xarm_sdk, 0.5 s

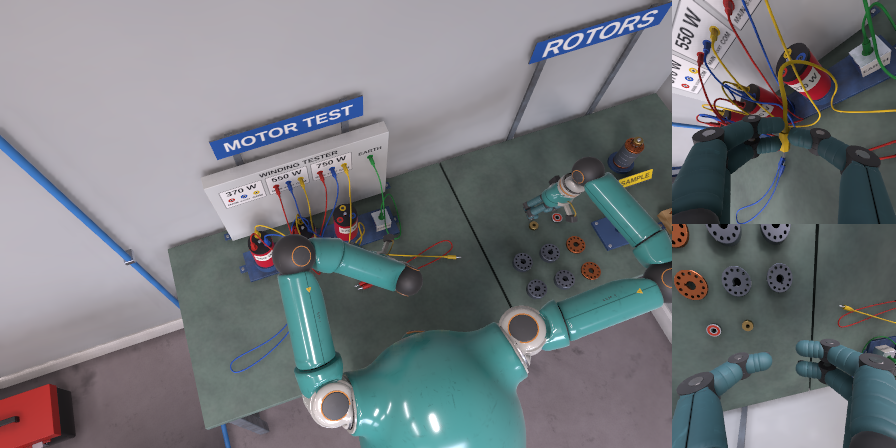R 393 -466 192, 9 20 -98, 0 98 20, 23, tips 0 -20 129, 12 19 131, -12 19 130. L 450 51 191, 73 33 -59, -22 -72 -66, 4, tips 0 12 130, 12 -8 130, -12 -9 132. Base. Camera -91 204 1548, 42 -8 -90, -30 -95 -5
right.set_servo_cartesian([392.7, -466.1, 191.8, 168.5, 5.3, 178.7])
right.set_gripper_position(152)
right.move_thumb(0.0, -20.4, 129.3)
right.move_index(11.5, 19.4, 130.7)
right.move_middle(-11.5, 19.0, 130.4)
left.set_servo_cartesian([450.0, 50.9, 191.2, -131.8, -26.9, -43.6])
left.set_gripper_position(26)
left.move_thumb(0.0, 12.3, 130.0)
left.move_index(11.5, -7.7, 130.1)
left.move_middle(-11.5, -9.5, 131.9)
base.move(0.0, 0.0, 0.0)

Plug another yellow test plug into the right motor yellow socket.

right.set_servo_cartesian([392.7, -465.9, 191.7, 168.5, 5.3, 178.7])
right.set_gripper_position(153)
right.move_thumb(0.0, -21.0, 129.2)
right.move_index(11.5, 19.1, 130.9)
right.move_middle(-11.5, 19.1, 130.3)
left.set_servo_cartesian([544.9, 39.0, 220.2, -138.9, -66.3, -21.8])
left.set_gripper_position(0)
left.move_thumb(0.0, -9.7, 112.0)
left.move_index(11.5, 10.4, 118.1)
left.move_middle(-11.5, 11.5, 116.9)
